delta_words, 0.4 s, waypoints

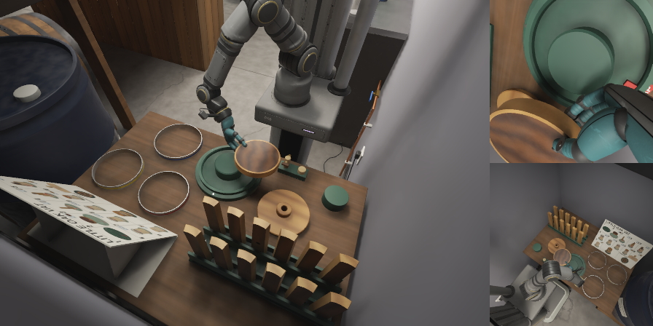R 8 648 586, 70 4 -72, -3 100 3, 14, tips 13 26 104, 21 52 105, 5 53 104. Base. Camera 1557, 1 78 63, 100 -2 0

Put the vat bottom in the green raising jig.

R left 75 down 24 away 32 cw 4 close 14t504531485i498485494m499488495 B500500500
